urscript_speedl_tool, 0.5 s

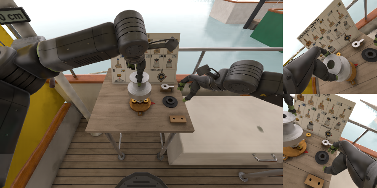R 193 356 331, -35 94 0, 0 0 100, 57, tips 15 11 125, 23 82 126, 6 82 125, -10 41 66, -22 40 60. L -8 279 359, 0 100 0, 0 0 -100, 78, tips 15 -2 125, 23 -95 127, 7 -94 125, -10 -43 56, -22 -41 51. Base. Head 0 38. Camera 471, 0 74 68, 100 0 0

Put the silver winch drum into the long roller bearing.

speedl(in_tool([0.000, 0.000, 0.000, 0.00, 0.00, 0.00]), a=5) # right
rq_move(104) # right
set_thumb([0.000, 0.000, 0.000]) # right
set_index([0.000, 0.000, 0.000]) # right
set_middle([0.000, 0.000, 0.000]) # right
set_ring([0.000, 0.000, 0.000]) # right
set_little([0.000, 0.000, 0.000]) # right
speedl(in_tool([0.002, 0.001, 0.023, 0.01, 0.01, 0.00]), a=5) # left
rq_move(88) # left
set_thumb([0.000, 0.000, 0.000]) # left
set_index([0.000, 0.000, 0.000]) # left
set_middle([0.000, 0.000, 0.000]) # left
set_ring([0.000, 0.000, 0.000]) # left
set_little([0.000, 0.000, 0.000]) # left
set_base([0.000, 0.000, 0.000])
set_head([0.00, 0.00])
